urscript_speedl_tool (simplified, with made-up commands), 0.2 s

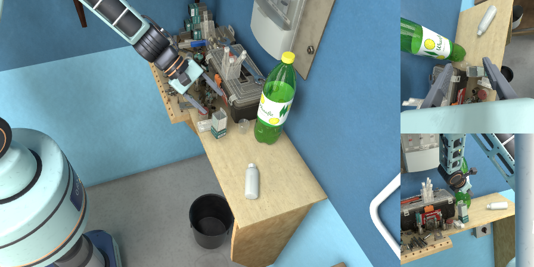R 37 624 603, 70 65 -29, -67 46 -58, 58. Camera 798, 0 79 62, 100 0 0

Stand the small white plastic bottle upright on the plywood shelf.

speedl(in_tool([0.115, 0.005, 0.158, -0.70, -0.19, 0.44]), a=5)
rq_move(70)
